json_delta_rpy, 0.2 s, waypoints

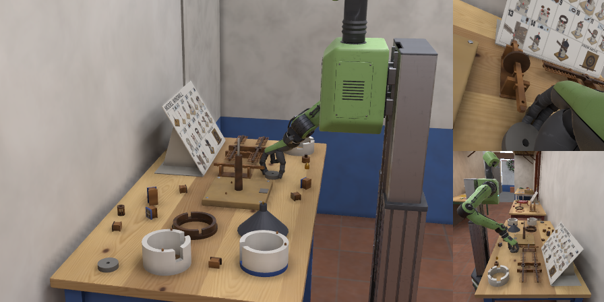R 301 -410 816, 5 8 -100, 88 -48 0, 49, tips 15 13 124, 24 76 125, 6 76 125, -10 40 60. Base. Camera 99 1660 1643, 17 -93 -34, -98 -18 0

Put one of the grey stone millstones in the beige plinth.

{"arm": {"position": {"x": 0.1, "y": 0.0, "z": 2.5}, "rotation": {"roll": 0.0, "pitch": 0.1, "yaw": 0.0}, "grip": 0.35, "thumb": {"thumb_x": 1.0, "thumb_y": 17.8, "thumb_z": -2.7}, "index": {"index_x": -1.1, "index_y": -10.3, "index_z": -1.8}, "middle": {"middle_x": -0.1, "middle_y": -8.3, "middle_z": -1.9}, "ring": {"ring_x": 0.0, "ring_y": 0.5, "ring_z": -2.6}}, "base": {"forward": 0.2, "left": 0.0, "turn_left": 0.0}}
